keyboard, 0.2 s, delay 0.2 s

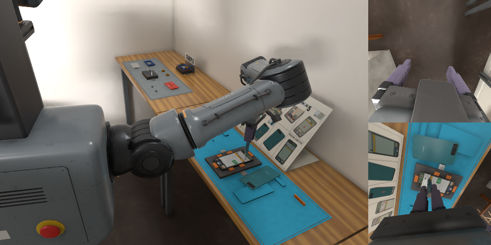R 272 613 840, 0 100 0, -60 0 -80, 14. L -365 800 838, 0 100 0, 98 0 19, 94. Base. Camera 1572, 2 55 84, 100 -3 0

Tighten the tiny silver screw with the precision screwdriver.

R> e25 x9
